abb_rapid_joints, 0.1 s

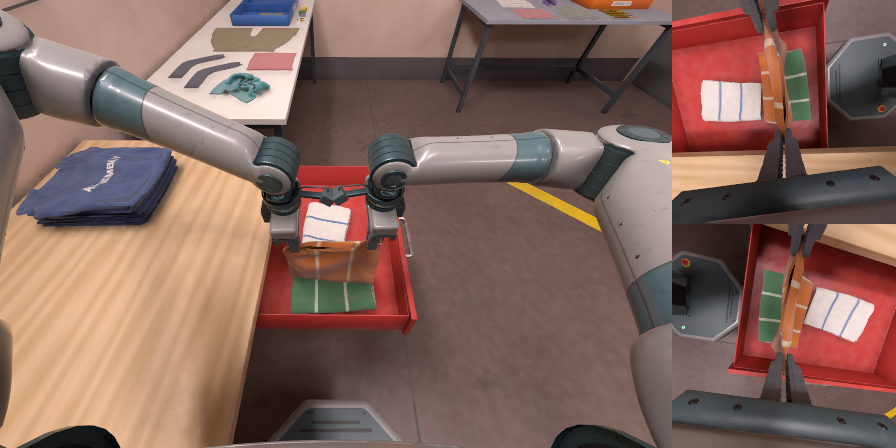R joints 83 30 -92 121 75 -88 -1, 514 -85 906, 11 1 -99, 99 4 11, 7. L joints 105 25 -120 123 82 -64 10, 506 96 905, 11 1 -99, -99 -4 -11, 5. Torso joints 713. Base. Head 0 50. Camera 133 0 1433, 64 0 -77, 0 -100 0
T_ROB_R: MoveAbsJ [82.8,29.8,-91.9,120.9,75.0,-88.3,-0.8], vmax, fine, tool0;
T_ROB_R: g_MoveTo 7.3;
T_ROB_L: MoveAbsJ [105.4,25.1,-120.3,122.7,82.0,-63.8,9.8], vmax, fine, tool0;
T_ROB_L: g_MoveTo 5.3;
Set_torso [713.0];
Set_base [0.0,0.0,0.0];
Set_head [-0.1,50.1];

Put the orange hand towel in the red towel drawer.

T_ROB_R: MoveAbsJ [80.6,30.0,-93.0,123.1,74.3,-88.2,1.4], vmax, fine, tool0;
T_ROB_R: g_MoveTo 4.2;
T_ROB_L: MoveAbsJ [103.4,24.7,-121.0,124.8,80.5,-63.4,12.1], vmax, fine, tool0;
T_ROB_L: g_MoveTo 0.0;
